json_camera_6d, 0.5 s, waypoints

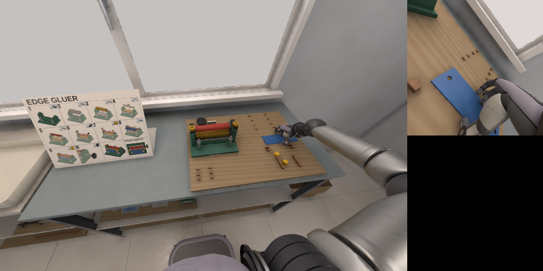R 387 16 699, 0 66 75, -13 -75 65, 37, tips 12 5 94, 12 73 95, 5 36 62, -9 34 55. Base. Head -8 49. Camera 1330, 0 -66 -75
{"arm": {"position": [0.387, 0.016, 0.699], "rotation": [-0.991, 0.098, -0.086, -0.130, -0.745, 0.654], "gripper": 0.037, "thumb": [0.012, 0.005, 0.094], "index": [0.012, 0.073, 0.095], "middle": [0.005, 0.036, 0.062], "ring": [-0.009, 0.034, 0.055]}, "base": [0.000, 0.000, 0.000], "head": [-0.148, 0.849]}

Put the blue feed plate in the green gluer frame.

{"arm": {"position": [0.387, 0.019, 0.702], "rotation": [-0.991, 0.098, -0.086, -0.130, -0.746, 0.653], "gripper": 0.017, "thumb": [0.012, 0.012, 0.093], "index": [0.013, 0.066, 0.092], "middle": [0.005, 0.036, 0.060], "ring": [-0.009, 0.034, 0.053]}, "base": [0.000, 0.000, 0.000], "head": [-0.148, 0.848]}
